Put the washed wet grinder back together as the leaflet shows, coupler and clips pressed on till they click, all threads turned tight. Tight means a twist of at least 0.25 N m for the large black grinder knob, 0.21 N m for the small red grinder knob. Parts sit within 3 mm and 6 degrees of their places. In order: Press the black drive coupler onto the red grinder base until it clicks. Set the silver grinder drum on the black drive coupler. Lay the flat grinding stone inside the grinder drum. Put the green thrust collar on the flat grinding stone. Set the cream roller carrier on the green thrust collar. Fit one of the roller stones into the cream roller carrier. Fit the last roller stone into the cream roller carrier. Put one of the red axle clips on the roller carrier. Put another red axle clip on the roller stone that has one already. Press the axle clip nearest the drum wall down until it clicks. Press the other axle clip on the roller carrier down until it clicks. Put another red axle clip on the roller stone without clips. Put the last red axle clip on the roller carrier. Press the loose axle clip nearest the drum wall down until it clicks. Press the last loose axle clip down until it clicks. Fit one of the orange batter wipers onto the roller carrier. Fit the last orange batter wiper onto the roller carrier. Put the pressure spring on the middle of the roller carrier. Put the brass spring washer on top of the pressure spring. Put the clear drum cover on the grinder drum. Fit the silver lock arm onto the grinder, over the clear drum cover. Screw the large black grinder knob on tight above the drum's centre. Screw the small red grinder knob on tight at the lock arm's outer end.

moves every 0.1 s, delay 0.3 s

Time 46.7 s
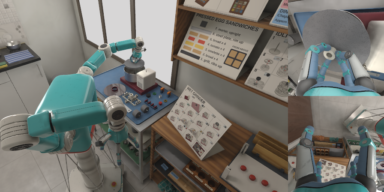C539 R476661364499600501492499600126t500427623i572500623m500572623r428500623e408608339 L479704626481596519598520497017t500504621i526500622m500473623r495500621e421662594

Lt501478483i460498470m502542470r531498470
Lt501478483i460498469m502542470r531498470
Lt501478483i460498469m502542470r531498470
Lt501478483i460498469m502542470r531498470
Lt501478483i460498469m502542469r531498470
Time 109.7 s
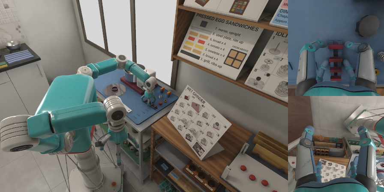C539 R476661363499600501492499600126t500427623i572500623m500572623r428500623e408608339 L508753545491599510505490599062t500536623i537500623m500461623r461500623e454675573

Lt500498500i498500500
Li497500500
Lt500497500
Li496500499
hold
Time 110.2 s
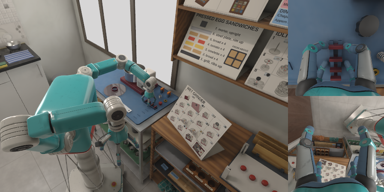C539 R476661363499600501492499600126t500427623i572500623m500572623r428500623e408608339 L508753545491599510505490599061t500532623i532500623m500457623r458500623e454675573

hold
L499489499
L499477500
L497463503
L494453506
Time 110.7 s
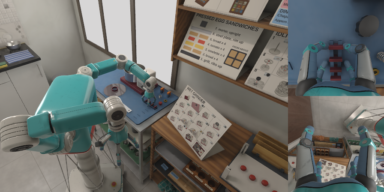C539 R476661363499600501492499600126t500427623i572500623m500572623r428500623e408609339 L508752545491599511505490599061t500531623i531500623m500457623r458500623e454674574

L490445512e486469511
L486442517
L481444522
L478447526
L477450531
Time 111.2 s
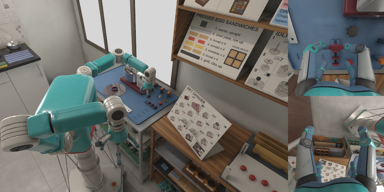C539 R476661363499600501492499600126t500427623i572500623m500572623r428500623e408608339 L504727550491599510505490599061t500531623i531500623m500457623r458500623e447660579

L477454535500501501500
L477461541
L477467547
L477473552500500500500
L478478554
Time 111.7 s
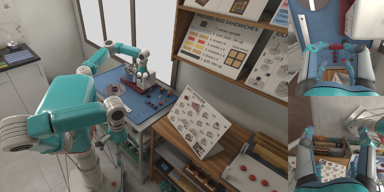C539 R476661363499600501492499600126t500427623i572500623m500572623r428500623e408608339 L493703565491599510506490599061t500531623i531500623m500457623r458500623e433651586

L479485556
L480490557
L481493559
L481495559
L481500559
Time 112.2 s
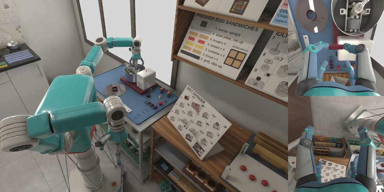C539 R476661363499600501492499600126t500427623i572500623m500572623r428500623e408608339 L481692593491599510506491599061t500531623i531500623m500457623r458500623e416648592

L482507557
L484520553500501500500
L485532547
L489544536
L493551524
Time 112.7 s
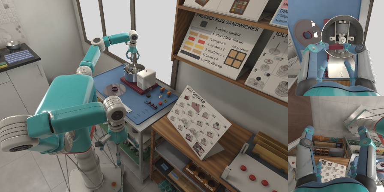C539 R476661363500600501492499600126t500427623i572500623m500572623r428500623e408608339 L470695627490599509506491599061t500531623i531500623m500457623r458500623e409650594

L496547512e503509501
L498536505
L500519501
hold
L499500499
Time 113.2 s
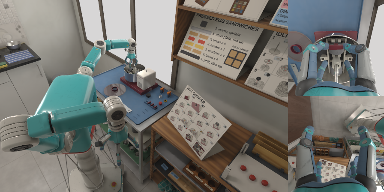C539 R476661364499600501492499600126t500427623i572500623m500572623r428500623e408608339 L467717639490599510507491599061t500531623i531500623m500457623r458500623e411655595

hold
hold
L499501500501501499500
L499504501501503499500
L499506501
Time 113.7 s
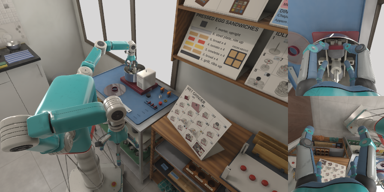C539 R476661363500600501492499600126t500427623i572500623m500572623r428500623e408608339 L467721639490599510507491599061t500531623i531500623m500457623r458500623e411656595

L499507500
hold
L500501500
L500499500
hold
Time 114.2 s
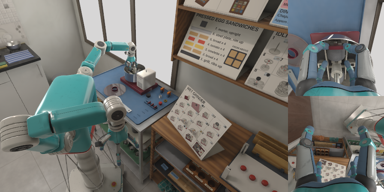C539 R476661363499600501492499600126t500427623i572500623m500572623r428500623e408608339 L466724639491599511509490599061t500531624i531500623m500457623r458500623e411656596

Lt500500499i501500500
Lt500500499i501500500
Lt500501500m500499500r499500500
Lt500502501i502500500m500497500r497500500
Lt500503500i503500500m500496500r496500500
Lt500504500i504500500m500496500r496500500
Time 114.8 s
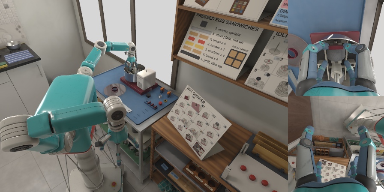C539 R476661363499600501492499600126t500427623i572500623m500572623r428500623e408608339 L466724639491599511509490599061t500532623i532500623m500457623r458500623e411656595

Li504500500m500499500r499500500
Li504500500m500502500r502500500
Li505500500m500505500r505500500
Lm500506500r505500500
Li505500500r504500500
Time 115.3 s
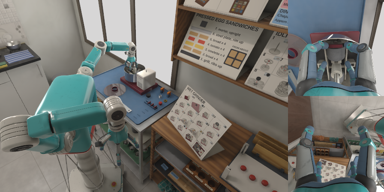C539 R476661363499600501492499600126t500427623i572500623m500572623r428500623e408608339 L467724639492599511509490599069t500536623i534500623m500454623r454500623e411656595

Li505500501
Li506500501
Lt500504500i508500500
Li512500499
Li512500499
Li514500499
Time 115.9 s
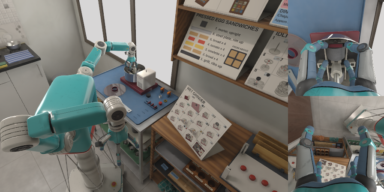C539 R476661363499600501492499600126t500427623i572500623m500572623r428500623e408608339 L467724639491599511509490599064t500537623i535500623m500460623r459500623e411656595

Lt500501500i516500500
Li517500500
hold
hold
Li514500501
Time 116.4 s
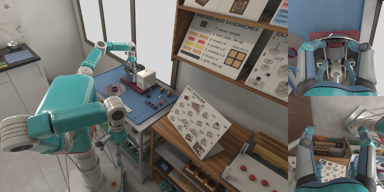C539 R476661363499600501492499600126t500427623i572500623m500572623r428500623e408608339 L467724639492599511509490599068t500541623i541500622m500460623r459500623e411657595

Li512500501
Li511500501
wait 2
L495490502t500497500i497500500m500504500r504500500
L495479501t500488497i484500497m500517496r517500496
L497467500t500478494i469500491m500530490r531500490
L501458496499500499500t500501501i501500501m500497501r497500501
L504449488t500509502r487500503
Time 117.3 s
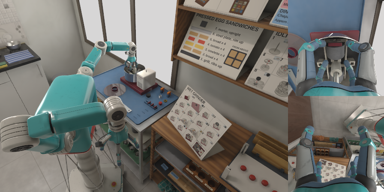C539 R476661363499600501492499600126t500427623i572500623m500572623r428500623e408608339 L467721639491599511509490599064t500539623i540500623m500462623r461500623e410655595

L506444479499499499500
L510450466498499498500
L514462454
L517478445498499499500
L519490440
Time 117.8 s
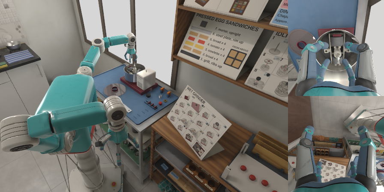C539 R476661363499600501492499600126t500427623i572500623m500572623r428500623e408608339 L469696632493599510508491599060t500537623i537500623m500464623r464500623e408649594

L519499438498499499500
L519504438e512497497
L519508439498499499500e517497496
L521511440
L522515442498499499500
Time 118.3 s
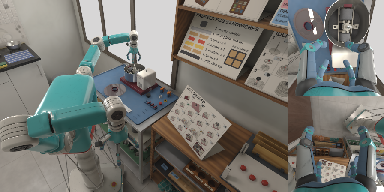C539 R476661363499600501492499600126t500427623i572500623m500572623r428500623e408608339 L479689602495600507506493600063t500538623i538500623m500462623r462500623e411647593

L524518444
L525523447498499499500
L527528450
L528533454498500499500e538512484
L528537458e538513481
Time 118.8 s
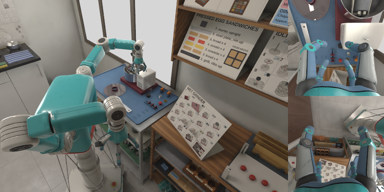C539 R476661363499600501492499600126t500427623i572500623m500572623r428500623e408608339 L490696573497600505505495600063t500538623i538500623m500462623r462500623e422648590

L528541462499499498500
L527546466499499498500
L523551472498499498500
L518553477
L511547485
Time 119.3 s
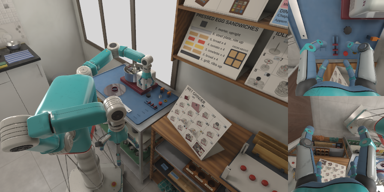C539 R476661363500600501492499600126t500427623i572500623m500572623r428500623e408609339 L507718547498600503504497600063t500538623i538500623m500462623r462500623e446658579

L505538493499500499500
L502521498
hold
hold
L499498500
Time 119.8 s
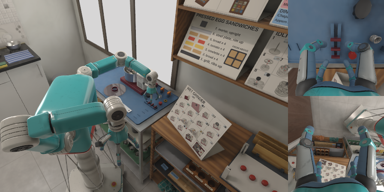C539 R476661363500600501492499600126t500427623i572500623m500572623r428500623e408609339 L514743538500600500503500600063t500538623i538500623m500462623r462500623e454670573

L499500500
L498510500
L498519500500501500500
L499520500
L499514500500501499500
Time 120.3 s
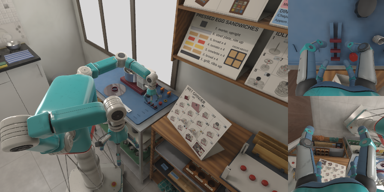C539 R476661363499600501492499600126t500427623i572500623m500572623r428500623e408609339 L514744538500600500503500600063t500538623i538500623m500462623r462500623e454670573

L499506500
hold
hold
hold
Lt500493500i493500500m500495500r495500500
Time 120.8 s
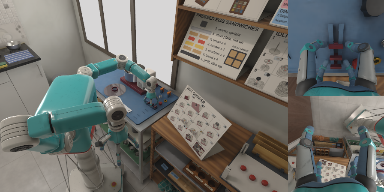C539 R476661363499600501492499600126t500427623i572500623m500572623r428500623e408609339 L514752538501600500504500600063t500538623i538500623m500462623r462500623e455675573

hold
hold
hold
hold
Lt500498501i497500500
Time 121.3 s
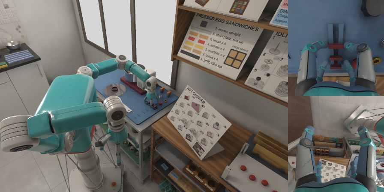C539 R476661363499600501492499600126t500427623i572500623m500572623r428500623e408609339 L514752538501600500504500600061t500532623i533500623m500458623r458500623e455675573

Li496500499
hold
Li496500498
Lt500498498
hold
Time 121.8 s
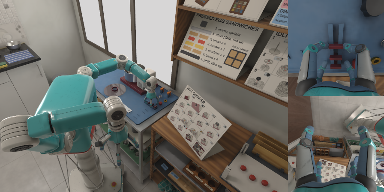C539 R476661363499600501492499600126t500427623i572500623m500572623r428500623e408609339 L514752538501600500504500600061t500532624i532500624m500457623r457500623e455675573

hold
L499489500
L497477501
L490465507
L481458514
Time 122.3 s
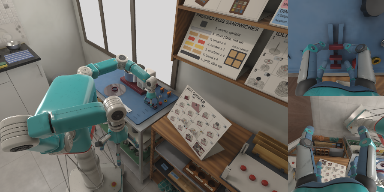C539 R476661363499600501492499600126t500427623i572500623m500572623r428500623e408609339 L514752538501600500504500600061t500532623i531500622m500457623r457500623e455675573

L471455521
L464457527
L460461530e457472525
L459464532
L460465535
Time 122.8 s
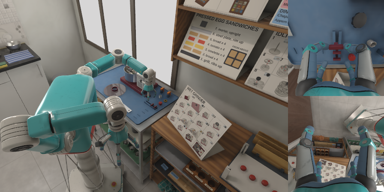C539 R476661363499600501492499600126t500427623i572500623m500572623r428500623e408609339 L506734544501600500504500600061t500532623i531500622m500457623r457500623e446664581

L462466539500501501500
L467467543
L472468546
L478470550
L483472554
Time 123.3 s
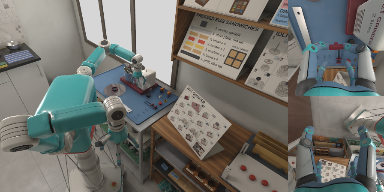C539 R476661363499600501492499600126t500427623i572500623m500572623r428500623e408609339 L485715562501600500505500600061t500532623i531500622m500457623r457500623e420652592

L490474557
L495476558
L499480559
L501486560
L502500560
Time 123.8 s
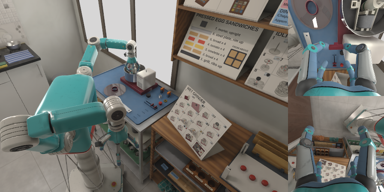C539 R476661363499600501492499600126t500427623i572500623m500572623r428500623e408609339 L474699589501600500505500600061t500532623i531500622m500457623r457500623e402648594

L502516556
L502535544
L502548530
L501547516e509510501
L500538506
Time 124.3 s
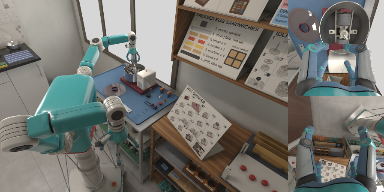C539 R476661363500600501492499600126t500427623i572500623m500572623r428500623e408609339 L474699623500600500505500600061t500532623i531500622m500457623r457500623e409652595

L500520501
hold
hold
hold
L501500498500503500500
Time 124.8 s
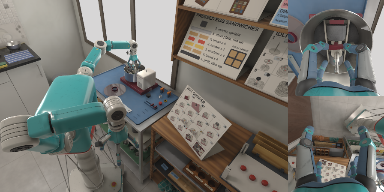C539 R476661363499600501492499600126t500427623i572500623m500572623r428500623e408609339 L475718630500600500505500600061t500532623i531500622m500457623r457500623e412655595

L501502497499506500500
L501506498
L500509499500502500500
L500509500
L499508500
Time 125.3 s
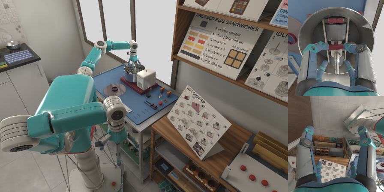C539 R476661363500600501492499600126t500427623i572500623m500572623r428500623e408609339 L475719629500600499510501599061t500532623i531500622m500457623r457500623e412656595

L499507500
L499506500
L500503500
hold
L499499500
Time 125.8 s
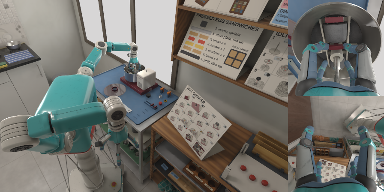C539 R476661363499600501492499600126t500427623i572500623m500572623r428500623e408609339 L475724629500600500511500599061t500532623i531500622m500457623r457500623e413657595

hold
hold
hold
Lt500500501i500500501
Lt500499500i500500501
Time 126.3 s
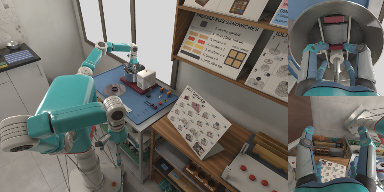C539 R476661363499600501492499600126t500427623i572500623m500572623r428500623e408609339 L475725629500600500511500599061t500532623i531500622m500457623r457500623e413657595

Lt500501500i501500500m500498500r498500500
Lt500503499i502500499m500497500r497500500
Lt500504500i503500499
Lm500501500r501500500
Lt500505500i506500500m500503500r503500500
Lt500504500i506500501m500504500r505500500
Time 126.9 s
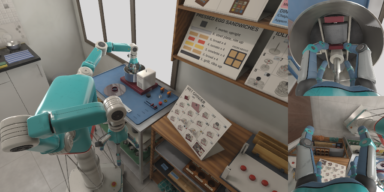C539 R476661363499600501492499600126t500427623i572500623m500572623r428500623e408609339 L475725629500600500511500599064t500533623i532500623m500456623r456500623e413657595

hold
Lm500502500
Lt500501500
Li501500500
hold
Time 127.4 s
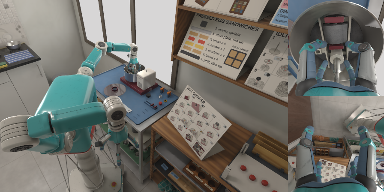C539 R476661363499600501492499600126t500427623i572500623m500572623r428500623e408609339 L475725629500600500511500599067t500540623i539500623m500459623r460500623e413657595

L500496500
L500491500
L499488502500498499500
L497488504500495499500
L497491504500495500500
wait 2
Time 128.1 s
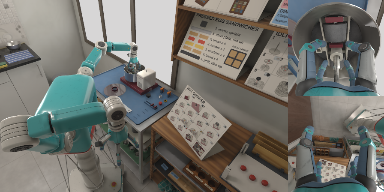C539 R476661363499600501492499600126t500427623i572500623m500572623r428500623e408609339 L475722629500600500509500600068t500540623i540500623m500459623r460500623e412656595

hold
hold
Lt500483501i490500501m500493500r492500500
hold
Lt500483500i490500501
